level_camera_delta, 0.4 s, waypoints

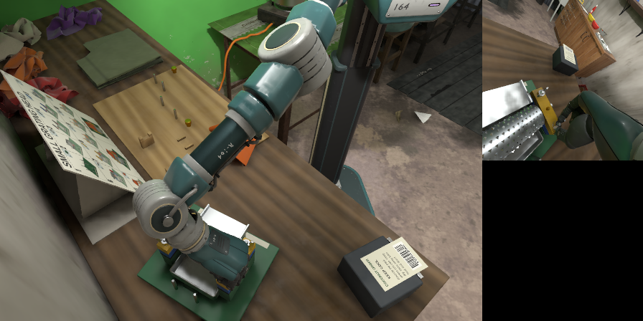R -42 631 248, -9 99 -12, 99 8 -9, 2, tips 12 34 124, 17 57 124, 6 44 71, -10 41 63, -21 40 57. Base. Camera 1556, -1 77 64, 100 2 0

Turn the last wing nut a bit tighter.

R500501498500505498498t503503500i499499500m500500496r500501496l500500497 B500500500
